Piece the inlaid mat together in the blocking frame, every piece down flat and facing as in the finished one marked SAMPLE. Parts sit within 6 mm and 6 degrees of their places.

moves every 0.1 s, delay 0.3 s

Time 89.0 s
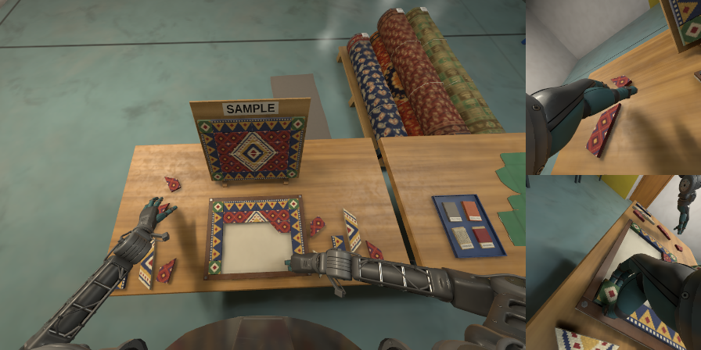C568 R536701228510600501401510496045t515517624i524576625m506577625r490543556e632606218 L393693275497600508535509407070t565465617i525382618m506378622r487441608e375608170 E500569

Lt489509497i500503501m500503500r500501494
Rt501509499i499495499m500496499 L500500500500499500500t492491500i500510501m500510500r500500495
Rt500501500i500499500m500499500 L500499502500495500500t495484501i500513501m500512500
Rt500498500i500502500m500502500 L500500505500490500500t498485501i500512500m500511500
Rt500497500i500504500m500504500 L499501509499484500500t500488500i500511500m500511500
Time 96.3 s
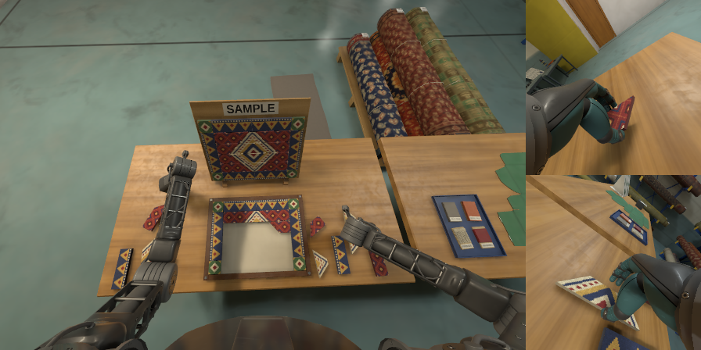C568 R598698261499600499600501504056t515511624i524582625m507582626r490540566e633606208 L406692305495600500600505508045t515483625i524424625m507424625r490459557e420647212 E500569

L552500461502541503500r499499499e468484455
L552500462502541503500e466480464
L552501462503541502500e465478473
L551501462503541501500e465477480
L549503463503541501500e468478488
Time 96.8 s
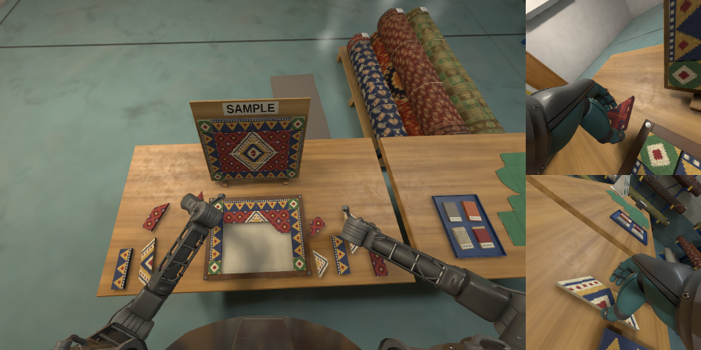C569 R598698261499600499600501504056t515511624i524582625m507582626r490540566e633606208 L436692282489599508572514432045t515483625i523424625m507424625r489457556e406641187 E500569

L543504468504535501500e474482495
L534505475503528500500
L523506484502520499500
L514507491501512499500
L506505496
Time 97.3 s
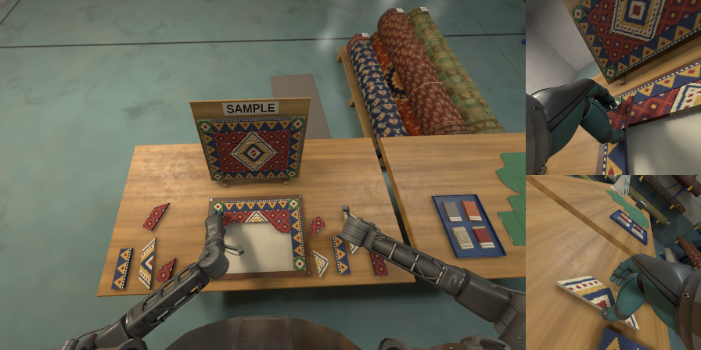C569 R598698261499600499600501504056t515511624i524582625m507582626r490540566e633606208 L459694265495598518519519404045t515483625i523424625m507424625r489457556e392631181 E500569

L502502499500502500500
hold
hold
hold
hold
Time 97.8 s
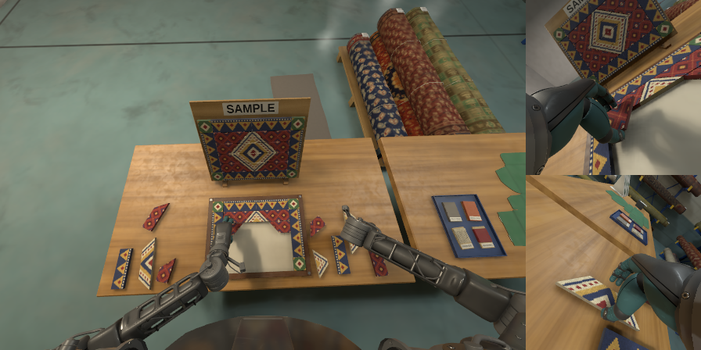C568 R598698261499600499600501504056t515511624i524582625m507582626r490540566e633606208 L465696262499598520503520402045t515483625i523424625m507424625r489457556e390630181 E500569

R500506500 L500503501501499500500
R500513501500501500500 L500506500501499501500
R499514500 L501509500
R499510500 L500511500500500501500
R500506500 L500509501
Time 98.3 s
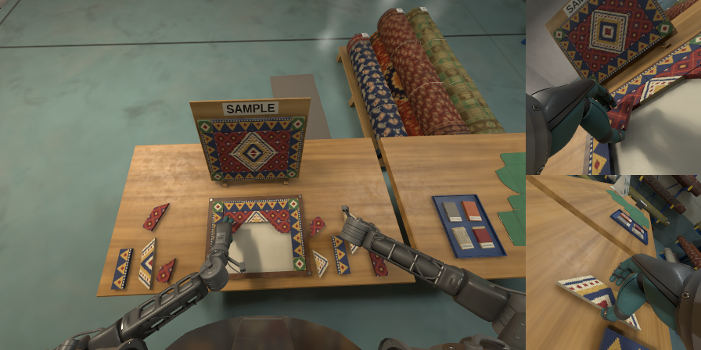C569 R598702261499600499600501503056t515511624i524582625m507582626r490540566e632608208 L465697262498598521504521402045t515483625i523424626m507424625r489457556e391631181 E500569

R501504500 L500506501
R500502500 L499503502
L498502503
hold
hold
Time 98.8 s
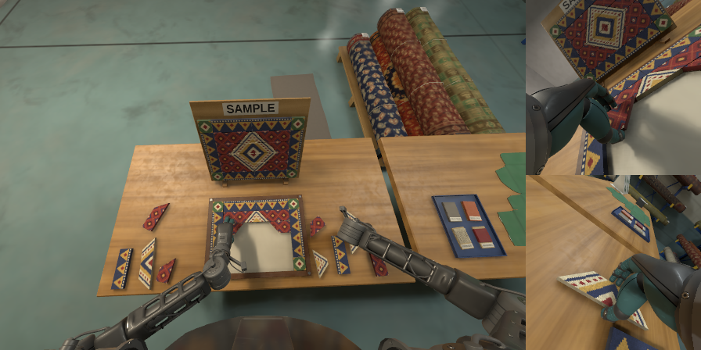C569 R598704261499600499600501503056t515511624i524582625m507582626r490540566e631610208 L464701262497598521504521402045t515483625i523424625m507424625r489457556e392632181 E500569

hold
Rt500505500i499495500m500495500 Lt501492499i500504500m500504499
R500501500 Lt500501500i500501500m500501500
Rt500505500i500495500m500495500 Lt500502500i500498500m500498500
Rt500504500i500495500m500495500 L500499500t500504500i500496500m500496500
Rt500503500i500499500m500498500 L500492500t500504500i500494500m500494500r500501502
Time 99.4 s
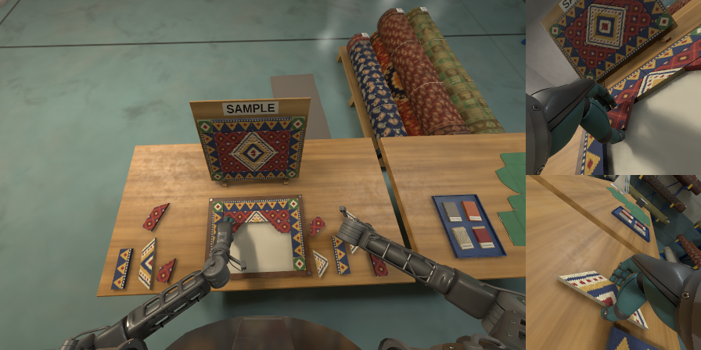C568 R598704261499600499600501503049t515515624i523578625m507579626r490540566e631610208 L464701263497598521504521402046t515485625i524424626m507423626r489457556e392632182 E500569

Rt500508499i500497500m500496499r500500498 L499485500500499500500t500503500i500496500m500496500r501502506
Rt501514498i499495499m500494498r500500497 L496483499500496500500t500501500r501502508
R500498500t501514498i499494499r500500497 L491486496499491500500
R500489500t501515498i499492499m499492498r500500497 L481490492498483500500r500500504e503497488
R499480500500499500500r500500497 L472493489498475499500e507497484
